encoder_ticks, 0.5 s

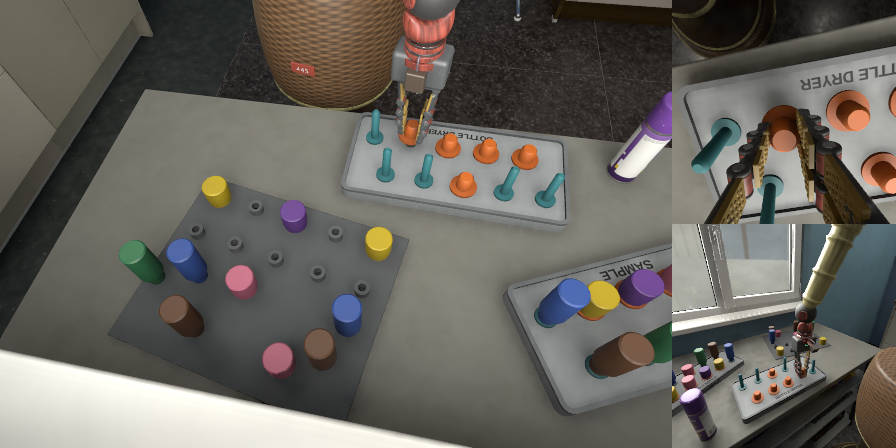R joints -45 8 45 106 0 21 43, 335 302 70, 0 0 -100, -1 100 0, 27. Torso joints 337. Base. Camera 932 406 711, -46 -22 -86, -37 93 -4
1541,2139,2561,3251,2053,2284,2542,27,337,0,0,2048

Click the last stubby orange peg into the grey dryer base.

1540,2147,2563,3245,2052,2281,2543,21,337,0,0,2048
